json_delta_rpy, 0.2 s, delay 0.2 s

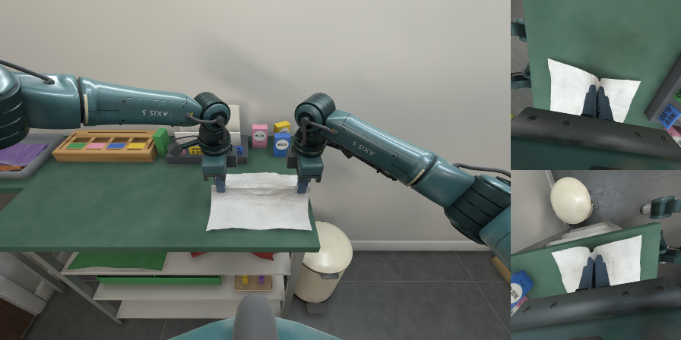R 521 -117 52, 1 -1 -100, -100 0 -1, 2. L 525 87 52, 1 0 -100, 100 -1 1, 2. Base. Head 0 42. Camera 113 0 478, 74 0 -67, 0 -100 0

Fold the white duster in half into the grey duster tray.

{"right": {"position": {"x": -0.1, "y": 0.0, "z": 19.6}, "rotation": {"roll": 0.0, "pitch": -0.4, "yaw": 0.0}, "grip": 0.00}, "left": {"position": {"x": 0.7, "y": -0.1, "z": 19.6}, "rotation": {"roll": 0.0, "pitch": -1.1, "yaw": 0.0}, "grip": 0.00}}
